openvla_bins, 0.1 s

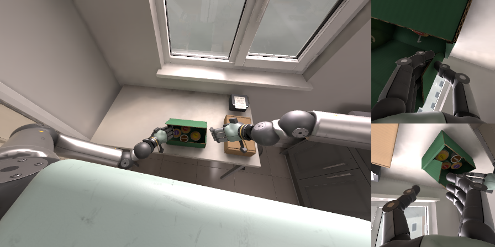R 168 30 605, -34 -1 94, -84 46 -30, 55, tips 0 -37 144, 23 35 147, 0 35 146, -23 35 146. L -96 28 750, 43 -41 81, -90 -12 42, 0, tips 0 10 144, 23 -7 146, 0 -6 147, -23 -4 147. Base. Head 11 58. Camera 759, 0 -53 -84

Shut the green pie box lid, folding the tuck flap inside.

127 119 123 120 130 110 111 128 128 128 128 128 128 128 128 128 128 128 128 128 128 128 128 128 128 0 128 128 128 128 128 128 128 128 128 128 128 128 128 128 128 128 128
